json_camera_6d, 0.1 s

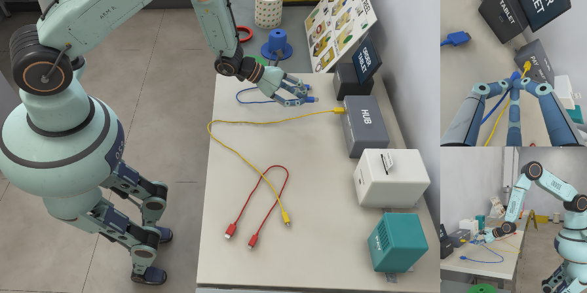R 247 -150 1066, 88 40 25, 6 43 -90, 2, tips 0 -10 146, 7 4 145, -8 7 147. Base. Camera 812, -5 -63 -78
{"arm": {"position": [0.247, -0.150, 1.066], "rotation": [0.465, -0.811, -0.356, 0.060, 0.430, -0.901], "gripper": 0.002, "thumb": [0.000, -0.010, 0.146], "index": [0.007, 0.004, 0.145], "middle": [-0.008, 0.007, 0.147]}, "base": [0.000, 0.000, 0.000]}

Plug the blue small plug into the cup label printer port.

{"arm": {"position": [0.249, -0.124, 1.024], "rotation": [0.465, -0.810, -0.356, 0.059, 0.430, -0.901], "gripper": 0.000, "thumb": [0.000, -0.007, 0.145], "index": [0.005, 0.003, 0.144], "middle": [-0.004, 0.003, 0.144]}, "base": [0.000, 0.000, 0.000]}
